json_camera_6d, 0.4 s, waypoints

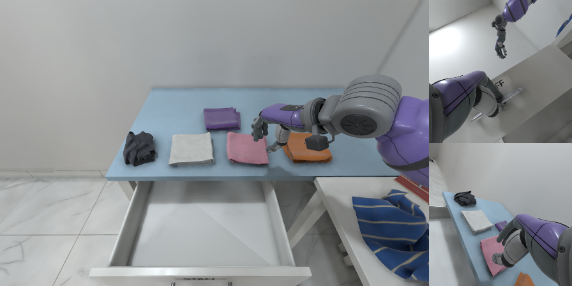R 124 -2 456, -11 60 79, -56 -70 45, 27, tips 15 26 124, 21 67 125, 4 68 125, -13 68 122. L -28 368 432, 18 -13 97, -12 98 16, 0, tips 15 -42 123, 21 -52 125, 5 -46 123, -13 -47 121. Base. Head 0 43. Camera 1281, 0 -73 -68
{"right": {"position": [0.124, -0.002, 0.456], "rotation": [-0.822, 0.393, -0.412, -0.559, -0.698, 0.448], "gripper": 0.027, "thumb": [0.015, 0.026, 0.124], "index": [0.021, 0.067, 0.125], "middle": [0.004, 0.068, 0.125], "ring": [-0.013, 0.068, 0.122]}, "left": {"position": [-0.028, 0.368, 0.432], "rotation": [0.975, 0.149, -0.164, -0.124, 0.980, 0.158], "gripper": 0.000, "thumb": [0.015, -0.042, 0.123], "index": [0.021, -0.052, 0.125], "middle": [0.005, -0.046, 0.123], "ring": [-0.013, -0.047, 0.121]}, "base": [0.000, 0.000, 0.000], "head": [-0.001, 0.751]}

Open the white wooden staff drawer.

{"right": {"position": [0.125, -0.001, 0.455], "rotation": [-0.821, 0.394, -0.413, -0.560, -0.696, 0.449], "gripper": 0.027, "thumb": [0.015, 0.026, 0.124], "index": [0.021, 0.067, 0.125], "middle": [0.004, 0.068, 0.125], "ring": [-0.013, 0.069, 0.123]}, "left": {"position": [-0.026, 0.374, 0.419], "rotation": [0.976, 0.150, -0.161, -0.125, 0.981, 0.151], "gripper": 0.000, "thumb": [0.015, -0.069, 0.110], "index": [0.019, -0.035, 0.116], "middle": [0.005, -0.042, 0.120], "ring": [-0.013, -0.048, 0.121]}, "base": [0.001, 0.000, 0.000], "head": [-0.002, 0.751]}
